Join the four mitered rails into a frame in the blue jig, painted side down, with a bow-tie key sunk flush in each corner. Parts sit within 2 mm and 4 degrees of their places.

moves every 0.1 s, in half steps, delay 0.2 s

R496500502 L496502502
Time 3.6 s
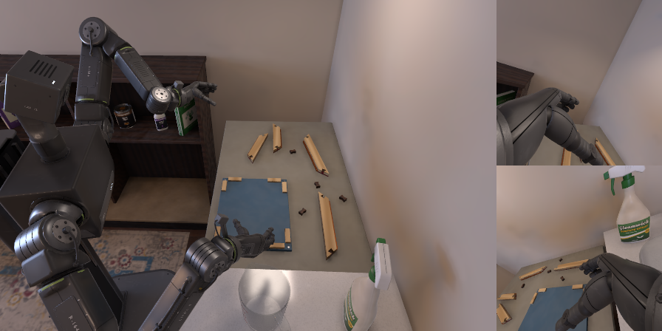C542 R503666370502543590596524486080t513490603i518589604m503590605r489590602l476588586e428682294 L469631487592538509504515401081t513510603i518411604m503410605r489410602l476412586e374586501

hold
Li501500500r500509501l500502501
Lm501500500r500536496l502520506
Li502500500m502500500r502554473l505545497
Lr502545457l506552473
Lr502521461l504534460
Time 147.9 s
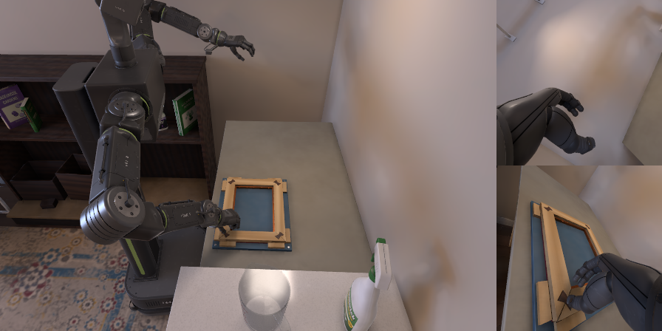C542 R482715405501600501574499567021t513522604i520556605m505556606r491535554l482533549e427621343 L498630573563578507427556540045t512490604i520432605m505432605r491467556l482467550e378585591

Rr500499501
hold
hold
R494488498502500500500t501497501i500504501m500503500
R492460498504500496500t502490501i500509501m500509500
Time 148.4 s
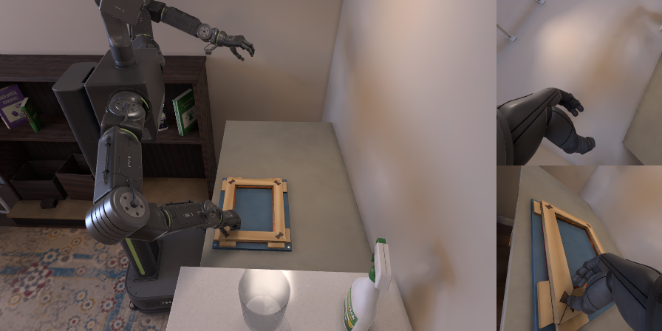C542 R482716405501600501574499567022t512522604i520556605m505556606r492534556l482533550e428622344 L497630573563578506427556540045t512490604i520432605m505432605r491467556l482467550e378585591

R488428500508502492500t501486500i500513500m500513499
R480408502512500488500t500489500m500510500
R468398503516500486500t500495500
R458396505518500484500m500502500
R446404509520500484500
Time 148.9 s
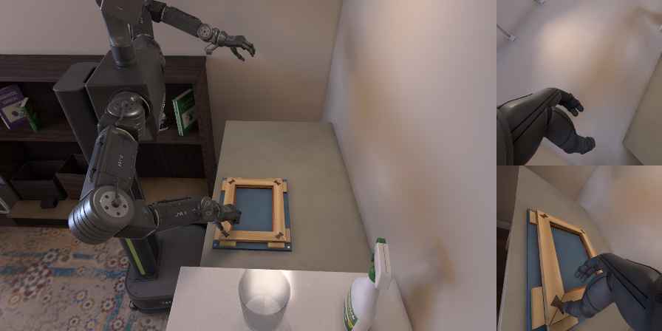C542 R482706405504600504574494566045t513510605i520568605m505568605r492534556l482533550e419619342 L498630573563578507427556540045t512490604i520432605m505432605r491467556l482467550e378585591

R434420510520500484500
R426444510520500482500
R428466508520500482500
R446484505516500488500
hold
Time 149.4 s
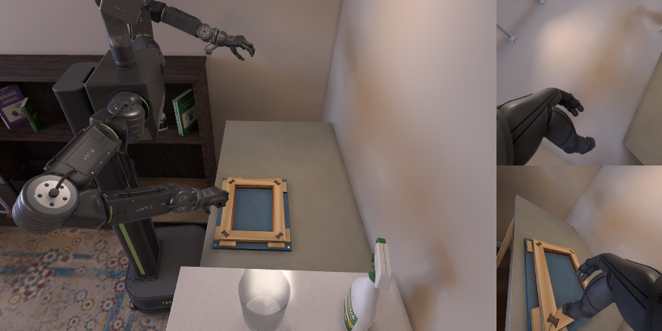C542 R471687408516597517573477564048t513509605i520570605m505570605r492534556l482533550e395611343 L498630573563578506427556540045t512490604i520432605m505432605r491467556l482467550e378585591

hold
hold
hold
hold
hold
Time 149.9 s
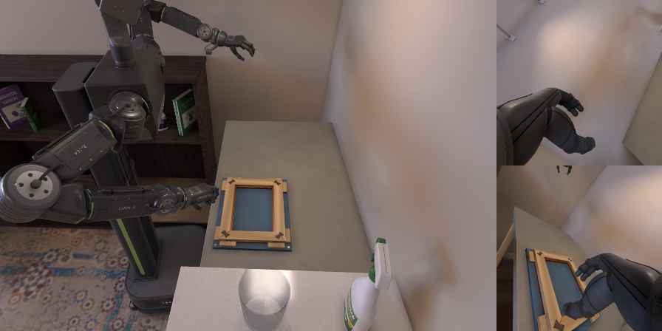C542 R465684409521595524571468562048t513509605i520570605m505570605r492534556l482533550e389607344 L498630573563578507427556540045t512490604i520432605m505432605r491467556l482467550e378585591

hold
hold
hold
hold
hold
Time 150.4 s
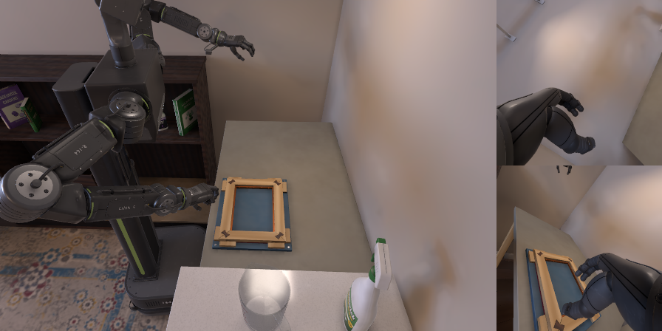C542 R465684409521595524571468562048t513509605i520570605m505570605r492534556l482533550e389607344 L498630573563578507427556540045t512490604i520432605m505432605r491467556l482467550e378585591

hold
hold
hold
hold
hold
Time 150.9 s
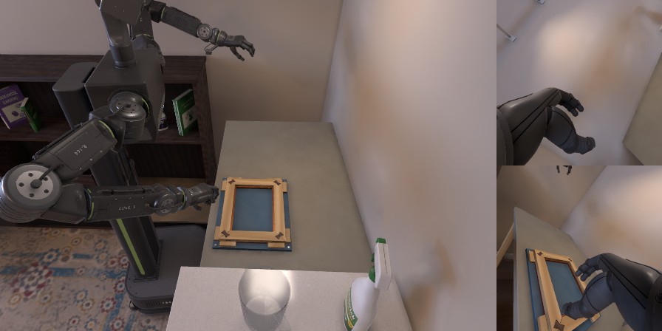C542 R465684409521595524571468562048t513509605i520570605m505570605r492534556l482533550e389607344 L498630573563578507427556540045t512490604i520432605m505432605r491467556l482467550e378585591

done
